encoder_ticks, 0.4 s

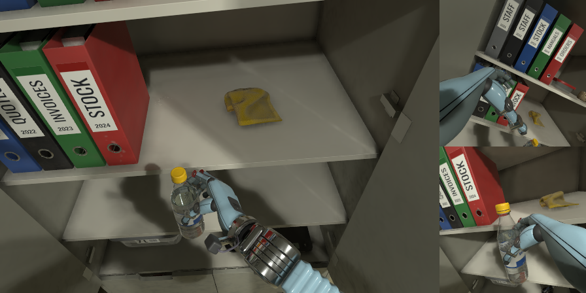R joints 6 50 -19 137 33 -43 77, 433 -67 1289, 3 79 -61, 100 3 9, 57, tips 16 53 128, 24 126 128, 6 126 127, -11 121 122, -28 123 106. L joints -46 82 92 141 104 -40 91, 322 208 1640, 26 -89 -37, -96 -22 -15, 108, tips 16 -23 126, 25 -155 127, 7 -155 127, -11 -156 122, -28 -156 103. Torso joints 687. Camera 83 -178 1826, 70 4 -72, -2 -100 -9
2112,2617,1833,3608,2428,1556,2923,57,16,53,128,24,126,128,6,126,127,-11,121,122,-28,123,106,1529,2979,3090,3649,3227,1589,3085,108,16,-23,126,25,-155,127,7,-155,127,-11,-156,122,-28,-156,103,687

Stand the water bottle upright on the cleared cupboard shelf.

1984,2531,1775,3507,2302,1699,2853,42,17,63,128,24,115,127,6,121,126,-11,120,122,-28,123,106,1529,2978,3090,3650,3225,1589,3086,108,16,-23,126,25,-155,127,7,-155,127,-11,-156,122,-28,-156,103,687
